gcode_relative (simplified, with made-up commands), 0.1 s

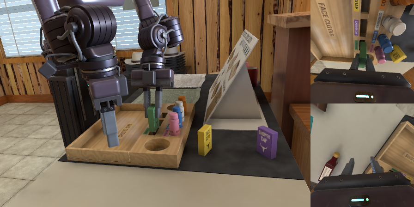R 404 -364 132, 0 0 -100, -77 64 0, 49. L 378 -164 95, 9 -33 -94, 96 26 0, 17. Base. Camera 725 -691 341, -51 80 -33, 86 51 -9

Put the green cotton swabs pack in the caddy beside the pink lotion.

T2 G91 G1 X-0.4 Y0.3 Z0.0 A0.0 B0.0 C0.0 S14.9
